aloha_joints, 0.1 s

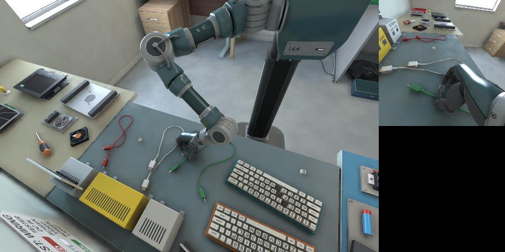R joints 83 57 -117 112 -127 104 20, 437 -361 3, 40 -29 -87, -60 -80 0, 9, tips 17 29 107, 18 64 108, 6 43 74, -10 40 66, -21 40 60. Torso joints 659. Base. Camera 727 -189 629, -55 -23 -80, -24 96 -12
[1.443, 1.001, -2.037, 1.958, -2.217, 1.812, 0.346, 0.10, 0.017, 0.029, 0.107, 0.018, 0.064, 0.108, 0.006, 0.043, 0.074, -0.010, 0.040, 0.066, -0.021, 0.040, 0.060, 0.659, 0.000, 0.000, 0.000]

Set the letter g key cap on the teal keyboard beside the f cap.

[1.442, 1.000, -2.035, 1.947, -2.208, 1.805, 0.330, 0.03, 0.017, 0.034, 0.106, 0.018, 0.060, 0.108, 0.006, 0.043, 0.074, -0.010, 0.041, 0.065, -0.021, 0.040, 0.060, 0.659, 0.000, 0.000, 0.000]
